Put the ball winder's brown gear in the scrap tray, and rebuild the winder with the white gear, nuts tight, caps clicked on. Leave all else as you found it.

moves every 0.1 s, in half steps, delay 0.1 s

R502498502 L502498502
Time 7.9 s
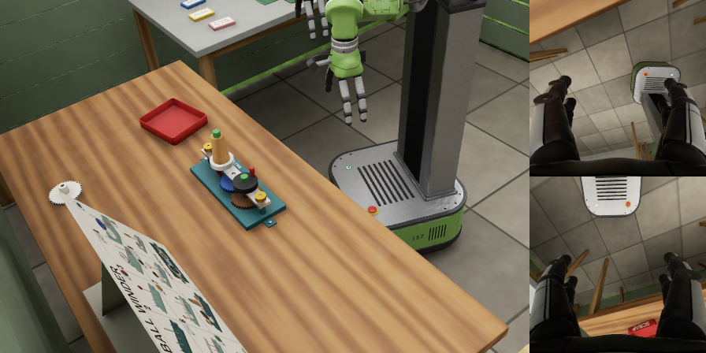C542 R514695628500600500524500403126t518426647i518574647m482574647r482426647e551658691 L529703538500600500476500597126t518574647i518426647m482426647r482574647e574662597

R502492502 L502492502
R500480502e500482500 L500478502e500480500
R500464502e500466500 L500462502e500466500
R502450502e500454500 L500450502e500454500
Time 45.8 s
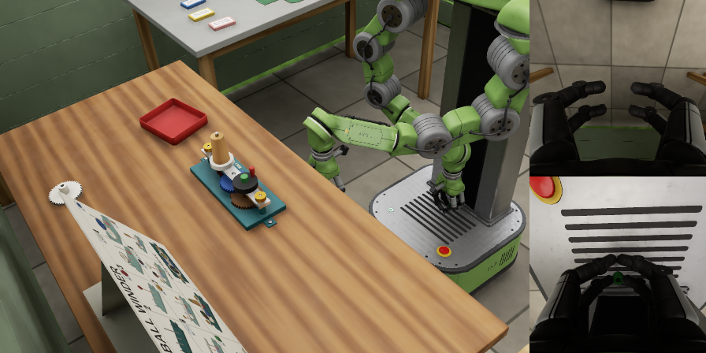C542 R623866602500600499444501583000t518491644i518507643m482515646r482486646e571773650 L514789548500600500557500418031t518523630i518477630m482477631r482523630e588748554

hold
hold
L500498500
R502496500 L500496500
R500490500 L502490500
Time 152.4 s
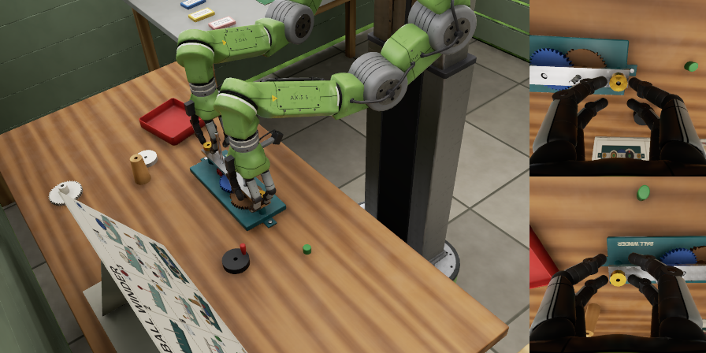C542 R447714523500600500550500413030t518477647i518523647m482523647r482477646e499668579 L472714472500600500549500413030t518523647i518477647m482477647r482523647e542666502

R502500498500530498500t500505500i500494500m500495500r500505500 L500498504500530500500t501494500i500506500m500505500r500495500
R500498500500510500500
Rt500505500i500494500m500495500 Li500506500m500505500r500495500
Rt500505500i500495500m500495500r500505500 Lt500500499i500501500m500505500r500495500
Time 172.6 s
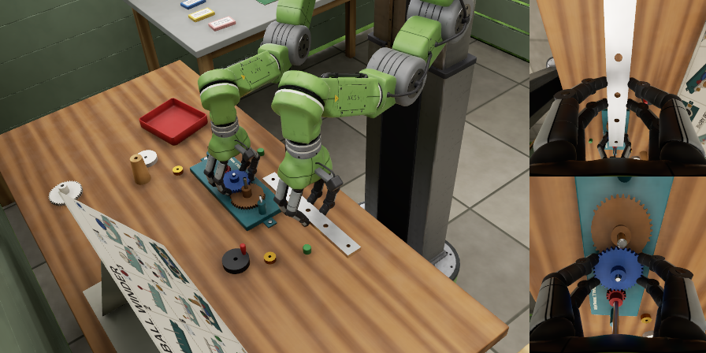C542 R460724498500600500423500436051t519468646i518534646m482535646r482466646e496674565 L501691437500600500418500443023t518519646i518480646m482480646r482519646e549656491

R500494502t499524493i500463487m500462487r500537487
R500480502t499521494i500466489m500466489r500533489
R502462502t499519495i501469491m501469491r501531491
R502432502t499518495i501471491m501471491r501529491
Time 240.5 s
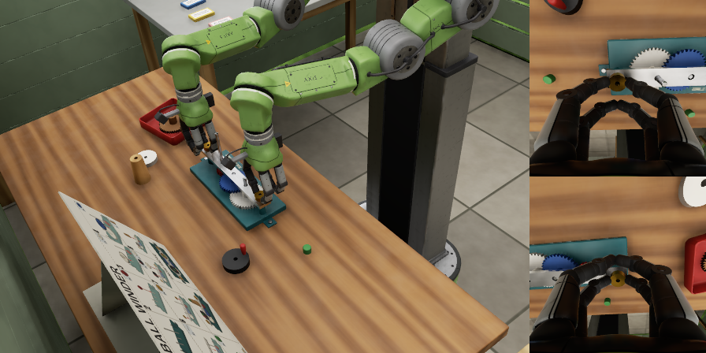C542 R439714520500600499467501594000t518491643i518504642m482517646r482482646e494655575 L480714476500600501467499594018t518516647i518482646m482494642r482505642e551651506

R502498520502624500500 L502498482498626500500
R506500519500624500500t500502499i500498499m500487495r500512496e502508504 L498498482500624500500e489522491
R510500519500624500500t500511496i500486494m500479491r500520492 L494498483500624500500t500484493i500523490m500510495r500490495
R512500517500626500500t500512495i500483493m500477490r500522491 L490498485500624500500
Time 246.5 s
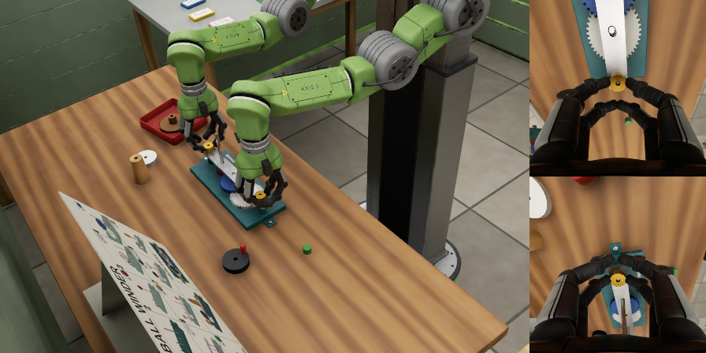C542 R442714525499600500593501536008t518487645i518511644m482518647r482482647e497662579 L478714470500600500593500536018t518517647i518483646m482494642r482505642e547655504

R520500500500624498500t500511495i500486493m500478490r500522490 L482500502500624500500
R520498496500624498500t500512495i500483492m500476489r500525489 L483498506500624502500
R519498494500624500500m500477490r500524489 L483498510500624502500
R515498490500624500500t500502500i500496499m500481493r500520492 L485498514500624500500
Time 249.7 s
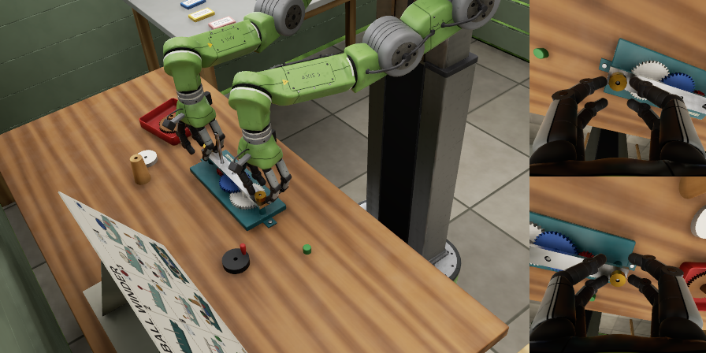C542 R441714518501600500418500558029t518477646i518523647m482523647r482477647e493658574 L478714478500600500418500558030t519523647i518477647m482478646r482523646e550648507

Ri500495500r500505500 Lt500494500
Rt500505500i500495500m500495500r500505500 Lt500494500i500506500m500505500r500495500
Rt500505500i500495500m500498500r500501500 Lt500499499i500501499m500505500r500495500
Rt500502499i500496498m500496498r500504498 Lt500495498i500506498m500503499r500497499
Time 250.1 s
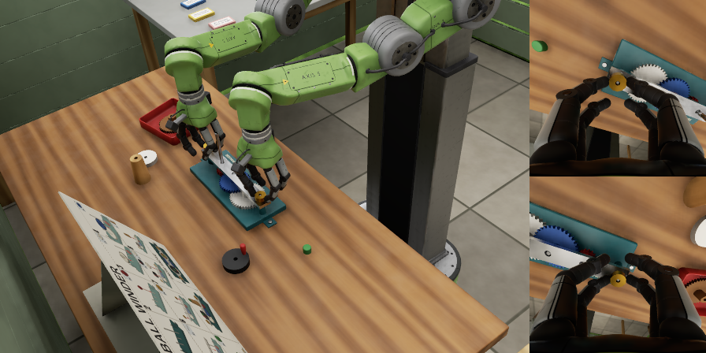C542 R441714517500600500417500555017t518484646i518517647m482519647r482481647e494658574 L478714478500600500417500555021t519518648i518481647m482483647r482517646e550648507

Rt500505498i500490496m500488496r500512496 Lt500489496i500515495m500511496r500489496
R500498502500504500500t500510495i500484492m500480492r500520492 L502500502500504500500t500484494i500523491m500518492r500482492
R498498504500524500500t500512495i500482492m500477490r500523490 L506498499500524500500t500483492i500525489m500518491r500482491
R497498506500550500500i500488494 L508498495500550500500t500482493i500526489m500513494r500487494
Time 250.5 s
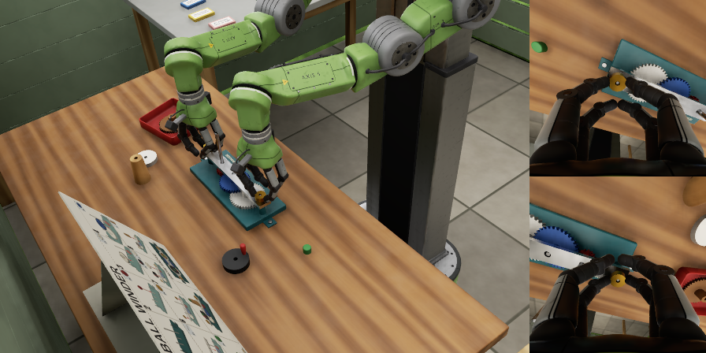C542 R441715518500600500420500560000t518492643i518504641m482517646r482482646e493658574 L479714478500600500420500560019t519517647i518482647m482494642r482506642e550649507

R493498513500584500500t500502499i500496499m500482493r500519493 L509498491500584500500
R494498517500610500500t500496502i500506503m500492497r500509497 L511498487498610500500
R496498519500622500500t500492503i500511504m500497499r500504499 L508498483498622500500i500525489r500490495
R500498520500624500500t500494502i500509504 L504498481500624500500t500483493i500524490m500509496r500491496
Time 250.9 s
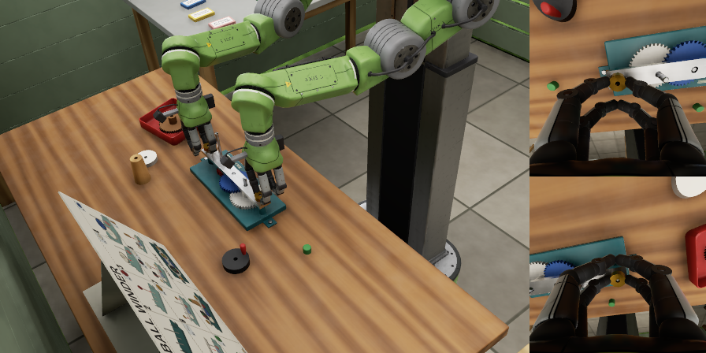C542 R439715520500600500478500597003t518488645i518508643m482518646r482482646e493661575 L480714475500600500478500597018t519517647i518482647m482495642r482506642e551651506

R504498520500624500500t500502499i500498499m500488496r500513495 L500498482500624500500t500484494i500522491m500508497r500492497
R506498519500624500500t500510496i500486494m500479492r500521491e503508506 L496498482500624500500t500485494i500521492m500507497r500494497e489522491
R510498517500624500500t500512495i500484492m500477490r500524490 L492498485500624500500i500520492m500506497r500494497
R514498515500624500500t500507496r500523490 L489498487500624500500t500486495i500518493m500505498r500495498
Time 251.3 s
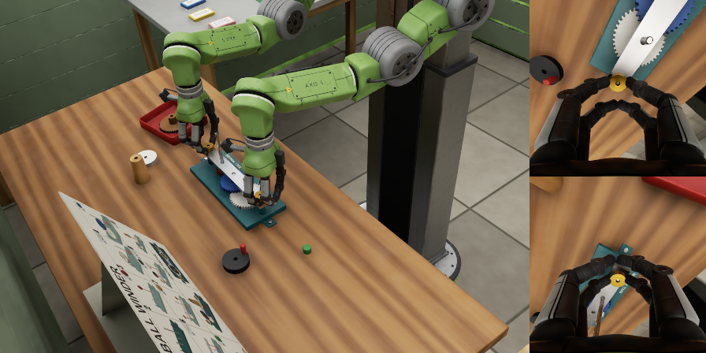C542 R440715524500600500561501579000t518492643i518504641m482517646r482482646e495663578 L480714472500600500561500579019t519517647i518482647m482494643r482506643e549655505

R517498512500626498500t500502498i500496498m500482492r500519492 L485498489500626500500t500487495m500504498r500496498
R519498508500624498500t500495502i500506503m500492497r500508497 L483500494500626502500i500517494m500503499r500497499
R521498504500624498500t500492503i500511504m500497499r500504499 L482500498500624502500t500488495i500516494
R520498500502624500500m500496499 L482498502500624500500m500503499r500497499
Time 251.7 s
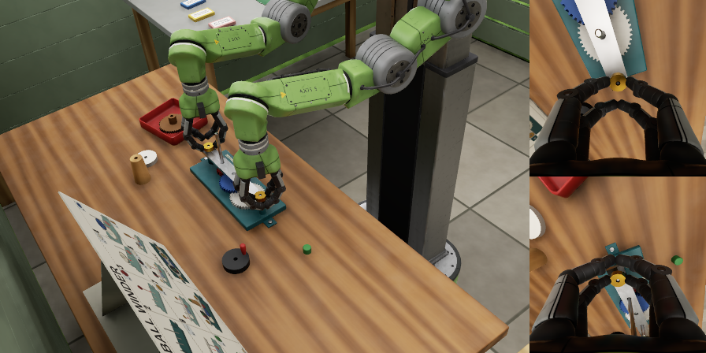C542 R444715526500600499600500504004t518488644i518508643m482518646r482482646e497667580 L476714470500600500600500503019t519517647i518482647m482494643r482507643e546657503

R520498496502624498500t500501499i500499499m500488495r500513495 L483498506500624500500m500502499
R517500492500624498500t500511496i500486494m500479491r500521491 L483500510500624500500
R515498488500624500500t500512495i500483492m500477490r500524490 L487500513500624502500m500503498
R513498487500620500500i500488495 L490498517500620502500
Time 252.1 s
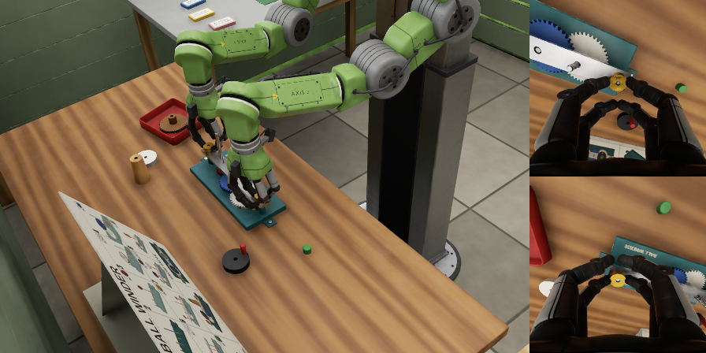C542 R447715524500600500567500425000t518492643i518504641m482517646r482482646e498670579 L473715471500600500566500425019t519517647i518482647m482494643r482507643e543659502

R509498489500596500500t500502499i500496499m500482493r500519493 L493498515500594500500t499486495i500518493m500506498r500495498
R505498493500566500500t500498501i500502501m500487496r500513495 L497498510500564500500t499489496i500514495m500504498
R504498498500532500500t500495502i500506502m500492497r500509497e498500496 L501498506500532500500t500496499i500505499m500501500r500499500e498512500
R502498500t500490503i500514504m500499499r500501499 L500498504t500501500i500499500m500499500r500501500
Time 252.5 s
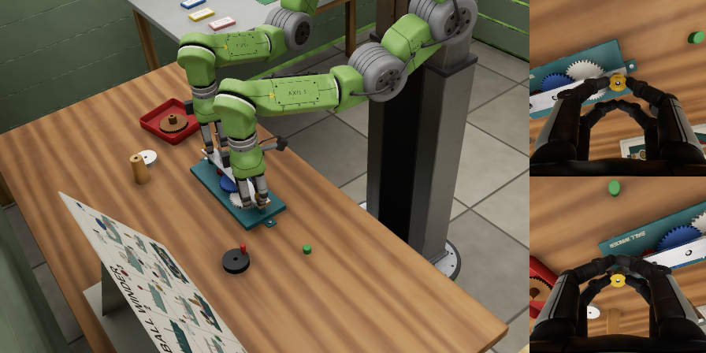C542 R448715522500600500522500402000t518490644i518505642m482518646r482482646e498671578 L472715473500600500522500402019t519517647i518482647m482494643r482507643e542661503

Rt500487503i500517504m500505500r500496500 Lt501501500i500499500m500498500r500502500
R500498504498492500500i500514503m500505500r500495500 L502500500500492500500t500502500i500498500m500498500r500502500
R499498508498462500500t500495501m500505501r500495501 L504500496500462500500t500502500i500498500m500497500r500503500
R497500512500428500500m500502501r500497501 L507500491500428500500t500505499i500495499m500492501r500508501
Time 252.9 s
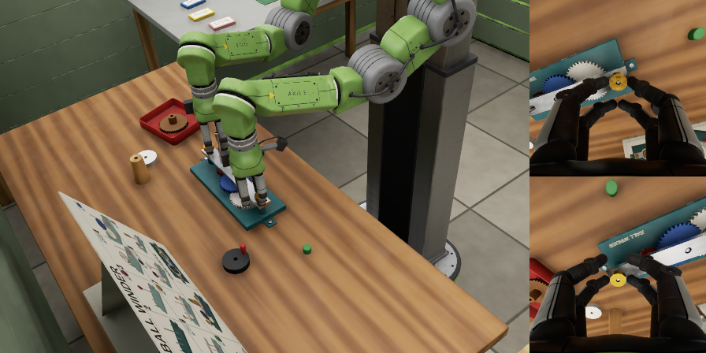C542 R448714523500600500531500405028t518477647i518522646m482522646r482478646e498671578 L471715473500600500531500405024t519520648i518480647m482491643r482509643e542661503

R493500513500400500500r500499500 L511498489500400500500t500504499i500496499m500489502r500511502
R489498513500386500500 L515498488500386500500t500502499i500498499m500489502r500510502
R487498513500378500500 L517498490498378500500m500492502r500508502
R485498510500376502500 L519500492498376500500t499499500
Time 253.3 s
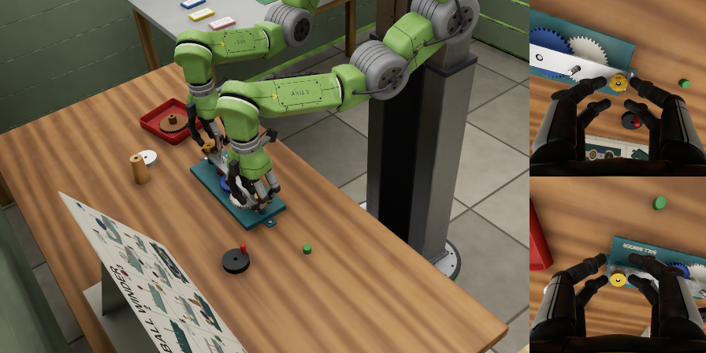C542 R446714525500600500588499453030t518477647i518523646m482523647r482477647e498669579 L474714471500600500588500453031t519524646i518477646m482480645r482520645e544659503

R484500506500376502500 L520500498500376500500m500497501r500503501
R482498502500374500500 L520498502500376500500e515492505
R484498498500374500500e487488491 L519498506500376500500e515494507
R485498491498376500500e487490489 L517498508500374500500e508498503
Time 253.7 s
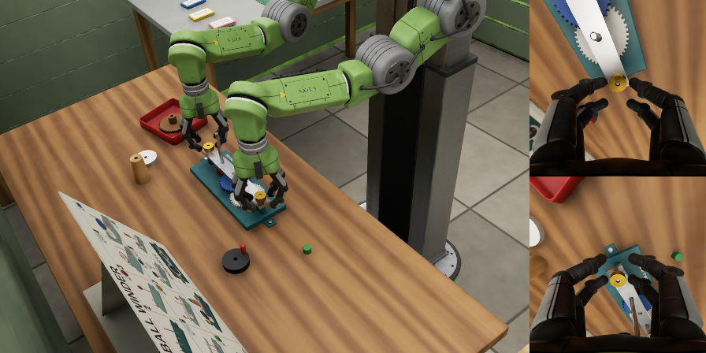C542 R442714525501600500592499539030t518477647i518523646m482523647r482477646e496665578 L477714470500600500592500538030t518523647i518477646m482477646r482522646e547656504

R487500489498376502500e493500495 L517502512500374500500e515488509
R489498487498376502500 L514498515498376500500
R494498484500376502500 L512500519500376500500
R498498484500376500500 L506498519500376500500
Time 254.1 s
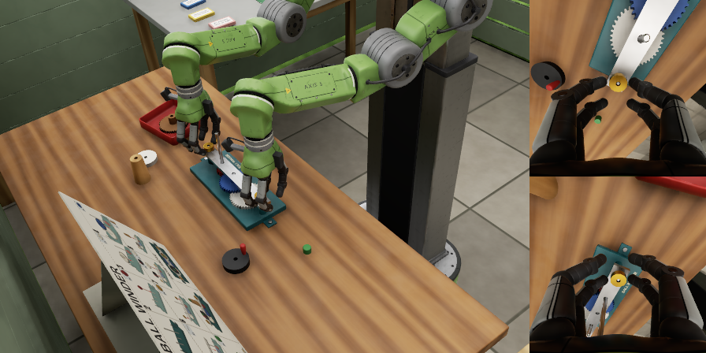C542 R439715523500600500539500592030t518477647i518523646m482523647r482477646e494664577 L480715473500600500539500592030t518523647i518477646m482477646r482522646e549654505

R500496482498376500500 L502498520500376500500
R504498483498376500500 L498498520500376500500
R509500485498378502500 L494500519500378500500
R511500489500388502500 L491498515500388500500
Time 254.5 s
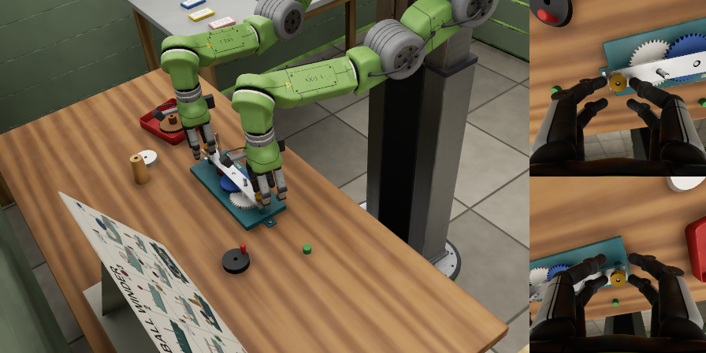C542 R440715519500600500445500584030t518477647i518523646m482523647r482477646e493660574 L480715477500600500445500584030t518523647i518477646m482477646r482522646e551649507

R511498493500420500500 L493498511500420500500e494494501
R508496495500454500500t500503500i500498500m500496499r500503500 L497498506500454500500t500497500i500502500m500502500r500498500
R504498500498480500500t500505500i500496500m500494499r500505500 L500500504500480500500t500495500i500504500m500504500r500496500
Rt500505500m500494500
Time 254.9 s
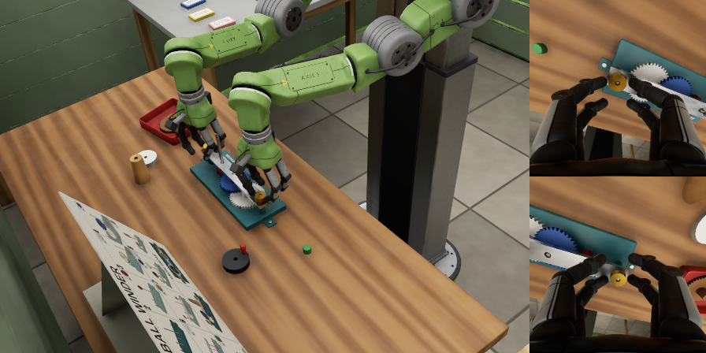C542 R441714517500600500417500555026t518480647i518521646m482521646r482479647e494659574 L478715478500600500417500555026t518520647i518478646m482479646r482521646e550648507

R500500502t500505500i500496500m500495500r500505500 Lt500495500i500504500m500504500r500496500
Rt500504500i500496500m500501500r500505500 Lt501500500i500504500m500504500r500496500
Rt500503500i500496501r500500499 Lt500501500i500499500m500504500r500496500
Rt500501500i500499500m500497499r500502499 Lt500496499i500503499m500502499r500498499
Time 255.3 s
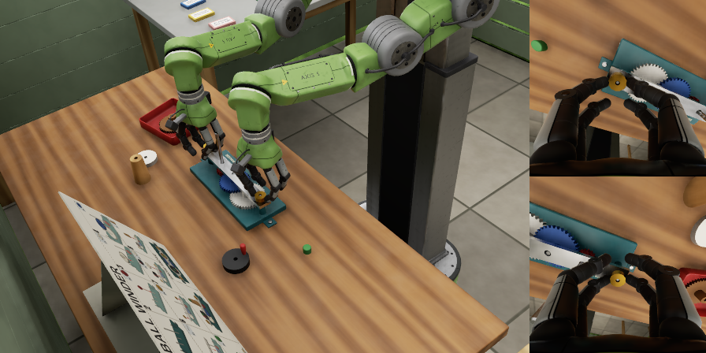C542 R441714517500600500417500555016t518485647i518517646m482520647r482481647e494659574 L478715478500600500417500555023t519519647i518480647m482483646r482516646e550648507

Rt500504498i500495498m500490497r500508497 Lt500489496i500512496m500510496r500490496
Rt500509496i500487494m500482494r500517494 Lt500484494i500521492m500517492r500483492
Rt500514493i500480491m500475490r500524490 Lt500483493i500523491m500518492r500482492
Rt500511495m500476490r500524490 Lt500483493i500523490r500487494
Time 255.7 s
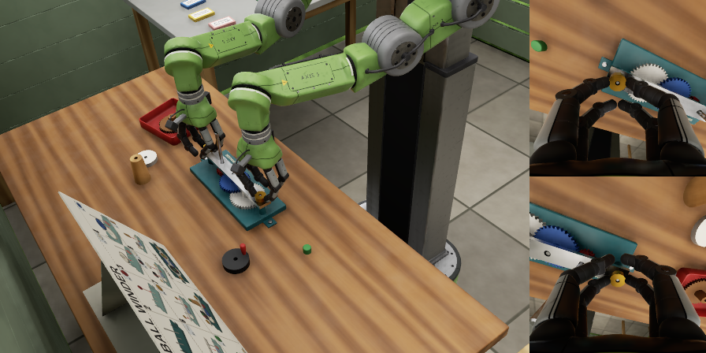C542 R441715518500600500417500555002t518491644i518509643m482517646r482482646e494659574 L478715478500600500417500555019t519517646i518482646m482494642r482506642e550648507

Ri500491496 Lr500490496
Rt500500501i500500501m500486495r500515495
R500498502t500493503i500510504m500495499r500505499
hold
R500498504500514500500t500493502i500508503m500497500r500505500 L504498500498512500500
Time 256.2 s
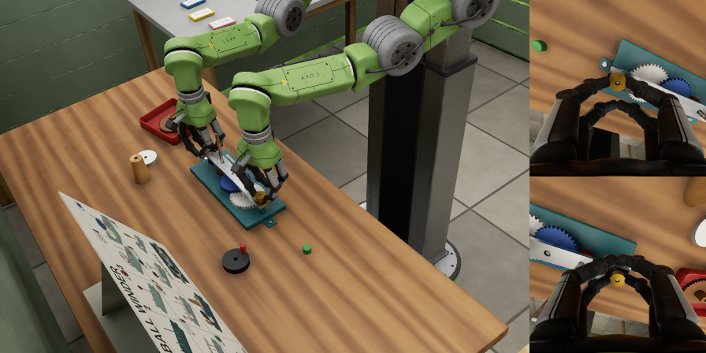C542 R441715518500600499417500555003t518490645i518509644m482517647r482481647e494659574 L478715478500600500417500555019t519517646i518482646m482494642r482505642e550648507

R498500504500536500500t500497502i500503502m500496500 L506498497498536500500
R495500509500568500500t500499501r500507499 L509498493500568500500
R491500515502598500500m500494499r500508499e494502501 L511498487500598500500
R494500519502616500500m500493498r500509498e498502504 L508498483500616500500
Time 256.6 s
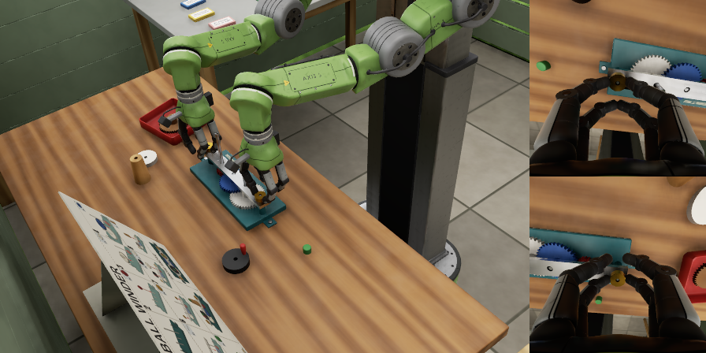C542 R440714519500600500448500585013t518486647i518515647m482518648r482481648e493660574 L480715477500600500448500585018t519517646i518482646m482494642r482505642e551650507

R496502519500622500500m500493498r500510498 L506498481500624500500
R500502520500624500500m500492498r500511497 L502498482500624500500
R504500520500626500500r500511497 L496498482500624500500
R508502519500626500500m500491497r500512496 L492498483500624500500
